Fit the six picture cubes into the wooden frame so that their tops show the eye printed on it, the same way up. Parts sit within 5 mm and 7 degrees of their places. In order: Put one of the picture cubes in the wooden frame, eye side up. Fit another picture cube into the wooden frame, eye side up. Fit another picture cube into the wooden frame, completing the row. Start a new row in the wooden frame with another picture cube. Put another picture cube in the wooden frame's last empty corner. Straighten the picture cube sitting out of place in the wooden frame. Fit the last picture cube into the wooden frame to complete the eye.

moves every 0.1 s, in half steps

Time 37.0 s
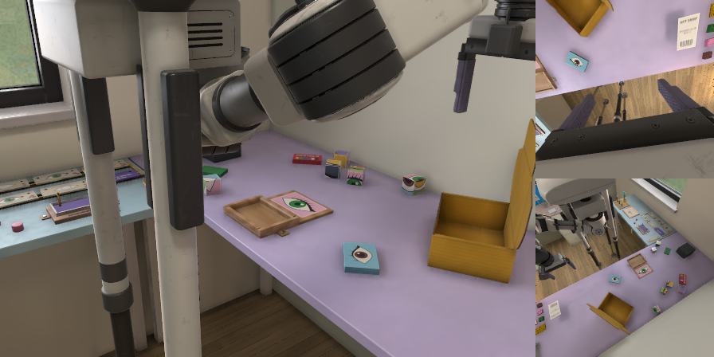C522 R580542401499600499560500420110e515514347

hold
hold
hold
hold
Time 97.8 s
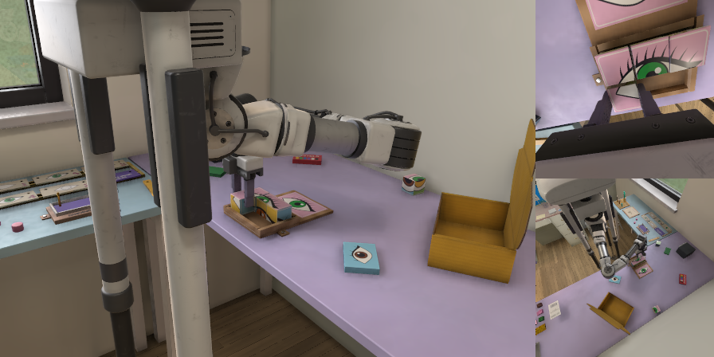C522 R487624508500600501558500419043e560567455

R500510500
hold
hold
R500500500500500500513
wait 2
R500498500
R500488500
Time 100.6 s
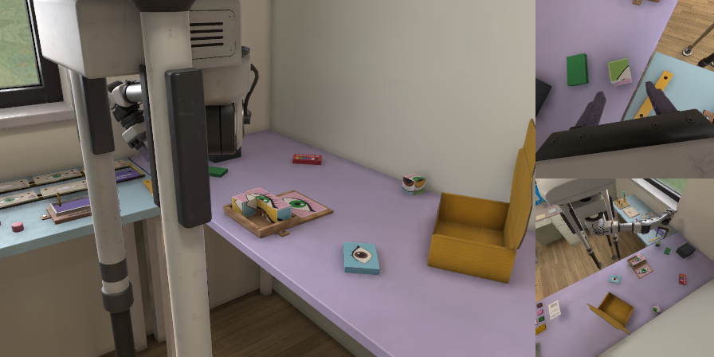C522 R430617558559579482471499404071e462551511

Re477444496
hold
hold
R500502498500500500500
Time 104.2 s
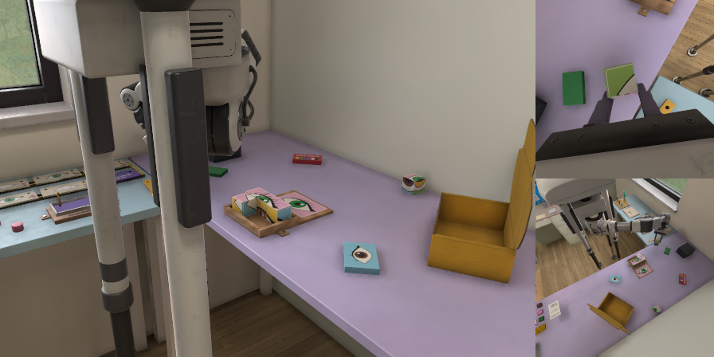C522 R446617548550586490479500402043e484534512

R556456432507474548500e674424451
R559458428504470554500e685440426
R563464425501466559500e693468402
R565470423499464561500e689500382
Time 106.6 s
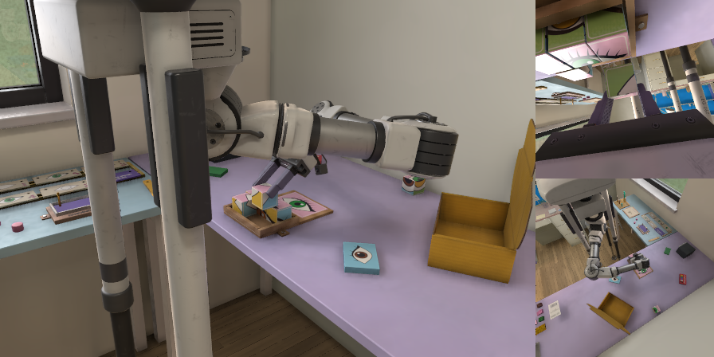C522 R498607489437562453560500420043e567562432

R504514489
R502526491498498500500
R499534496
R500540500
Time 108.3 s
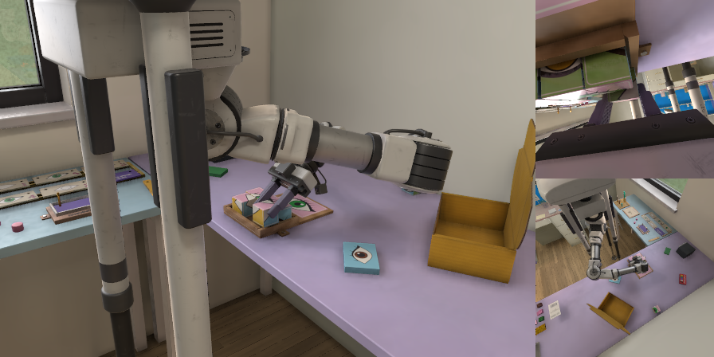C522 R499619487437560451561499420043e566568432

R498490502e503486504
R497488505
R495492507
R495496507
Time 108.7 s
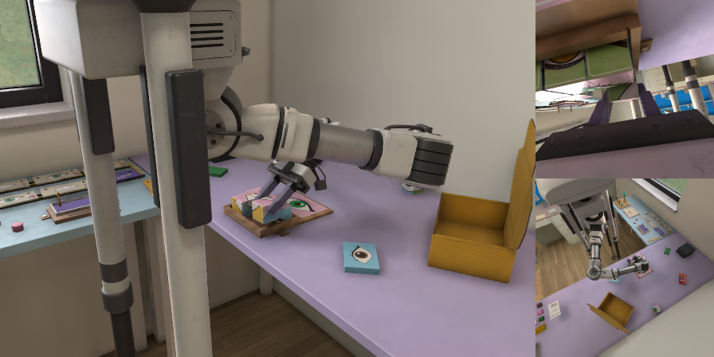C522 R498617488437561452561500421043e566566433

R497498505
R498500502
hold
hold
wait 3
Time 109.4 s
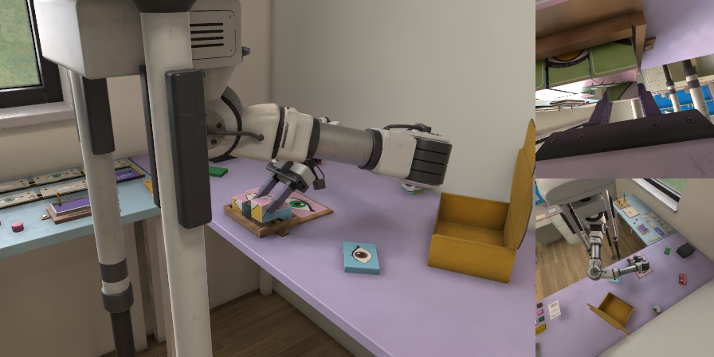C522 R498617489437561452561500421043e566567434

R498506498
R498512498500502500500
R500518498
R502522498
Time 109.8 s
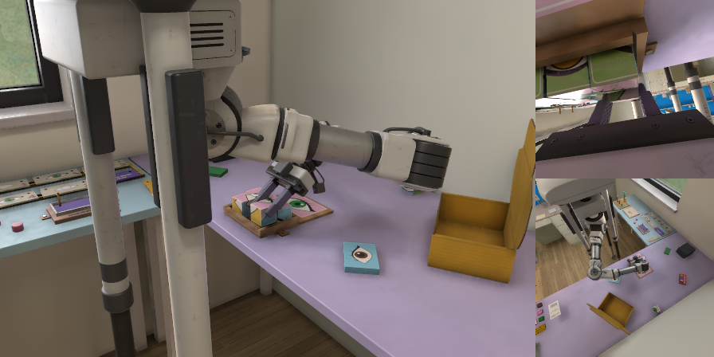C522 R498620488437561452560500420043e566568433

R502518498502500500500
R502512500
R500506500
hold
hold
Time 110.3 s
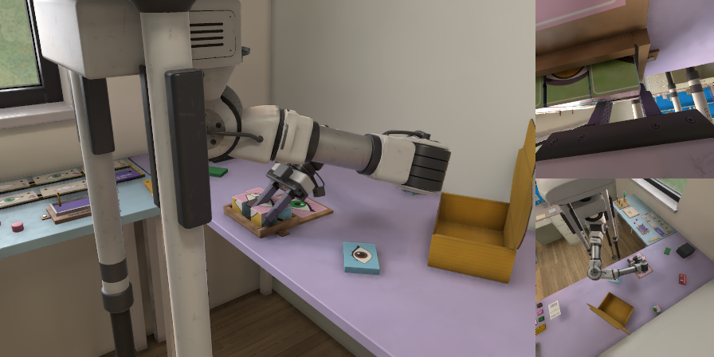C522 R498622488437561453560501420043e565569433

R500500500498500500512
hold
hold
R500498500
R500488500
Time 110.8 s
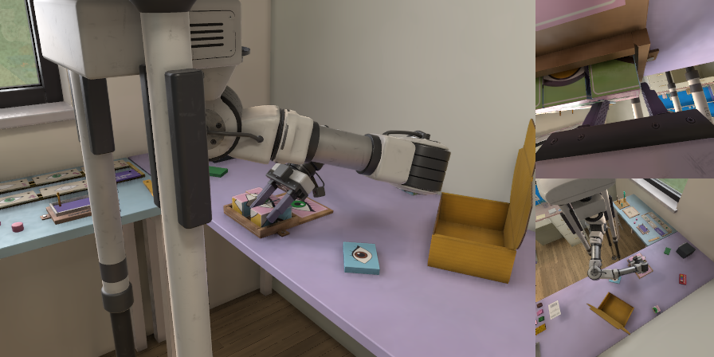C522 R498622488437561452560500420055e565569433

R500474500500500500509
R500460500
R498450500504500497500
R495454505508500488500
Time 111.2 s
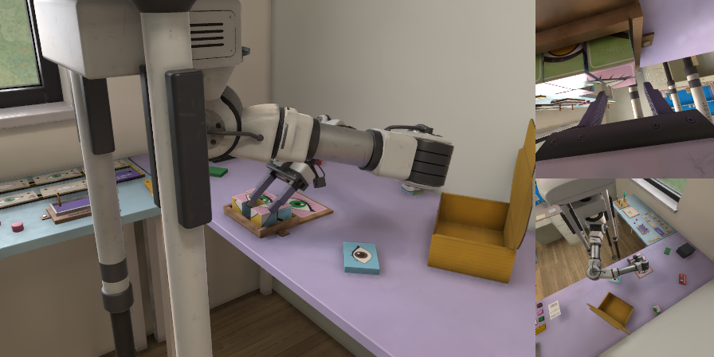C522 R498614488437562453560500420064e566566432

R490462514514498479500e508448511
R484476525524498467500e506438521
R480486534533498457500e502430532
R475492539538498452500
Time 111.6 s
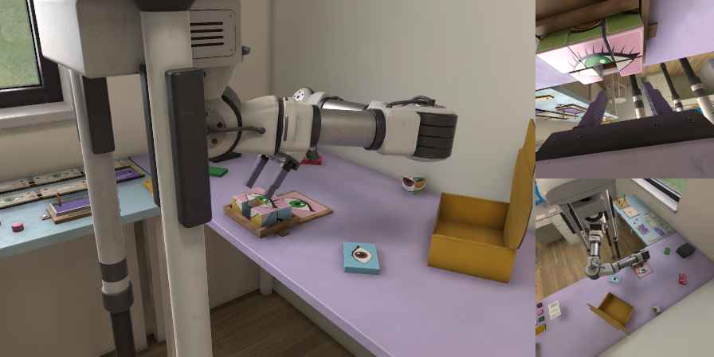C522 R495609493454581464561500421064e567553436

R473494542539498450500
R475496541538498452500
R477498539535498457500
R480502532528500466500
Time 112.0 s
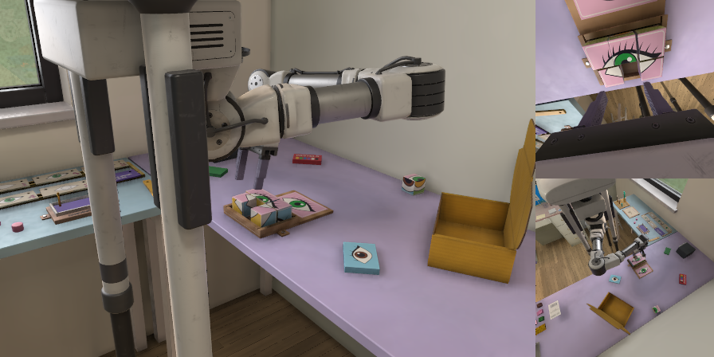C522 R490608502486598488562499422064e564539448

R483504526521500474500
R489512516513500483500
R494516511
R499512504502500498500
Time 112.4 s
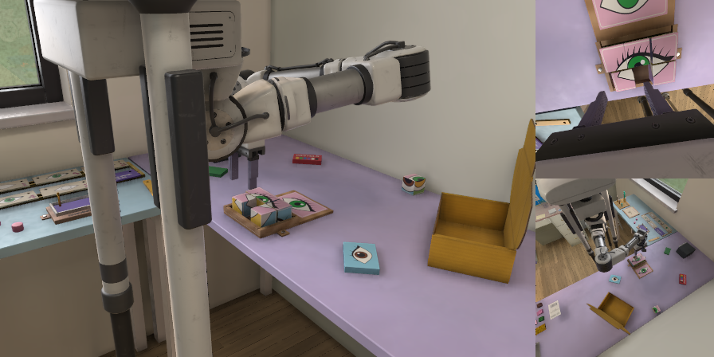C522 R487610506500600499562499422064e561535456

hold
hold
hold
hold
R502510500
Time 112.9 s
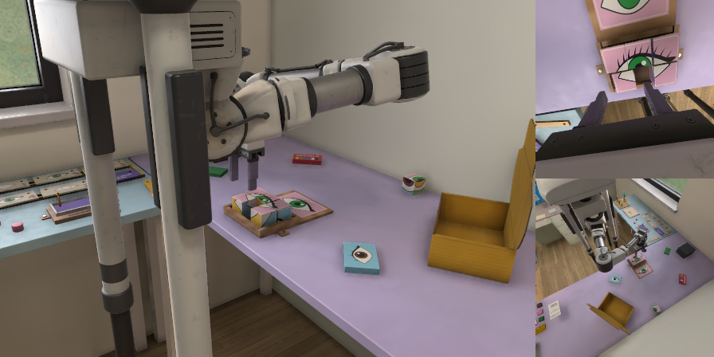C522 R487611506500600499562499422064e561535457

R504522499
R504540501e504514501
R504550501e501520506
R502548500502500500500e499522506
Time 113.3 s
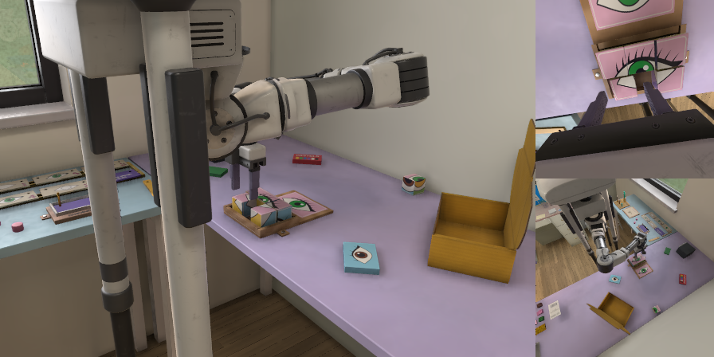C522 R488618506500600499562499422064e561538458

R500540500502500500490
R500528500
R500518500
R500508500
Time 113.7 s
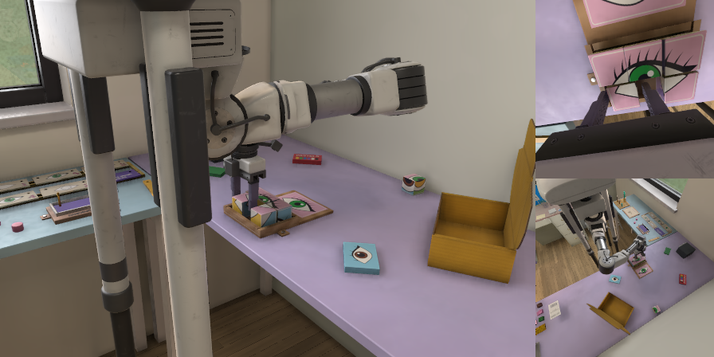C522 R488624506500600500562500422054e561542458

hold
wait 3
R500500500500500500486
hold
hold
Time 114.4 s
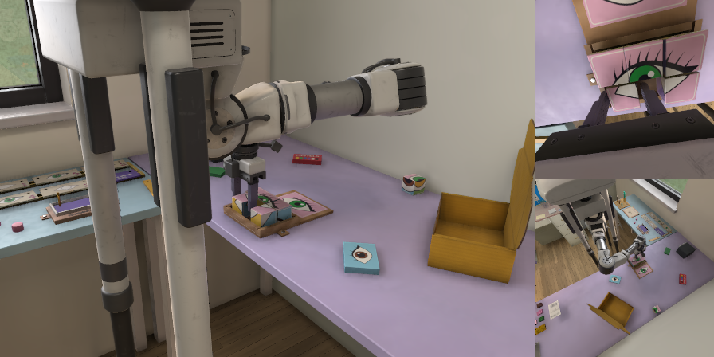C522 R488625506500600500562500422050e561542458

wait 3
R500500500500500500497
hold
hold
R498498502500504500500
R495498507500506500500
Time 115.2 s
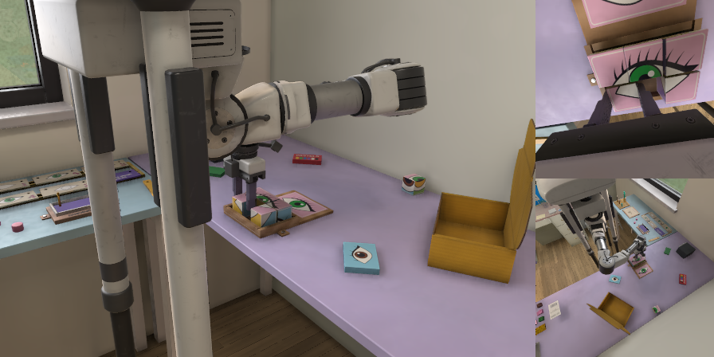C522 R488624506500600500561500421043e561542458

R493500507
R493500507500502500500
R495500505500502500500
R497500505
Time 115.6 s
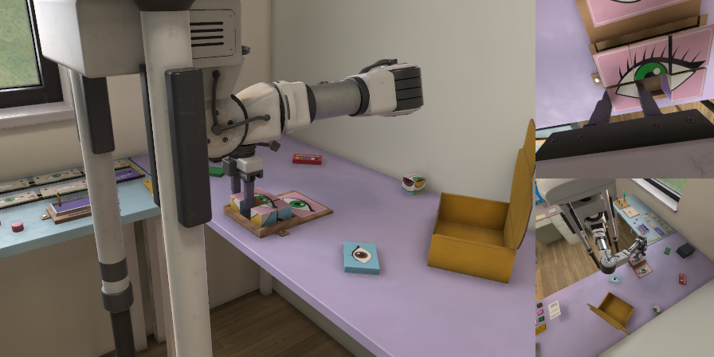C522 R486624508500600500559500420043e560543460

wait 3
R500500500
R498500500500500500513
hold
R500500502
hold
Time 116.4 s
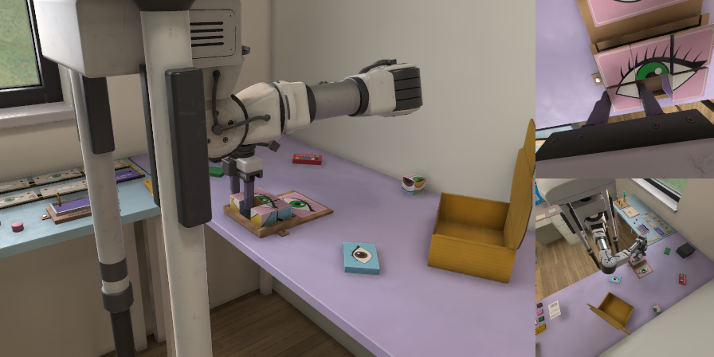C522 R486625508500600500559500420054e560543461

hold
hold
R500498498
R500486498
R502472498500500500516
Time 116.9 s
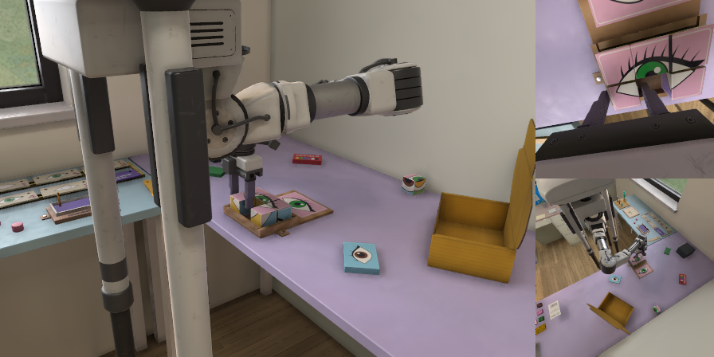C522 R486623508500600500559500420056e560543461

R504458499e504472489
R509448502e502466487
R531450510e509468472
R559458519e514474457
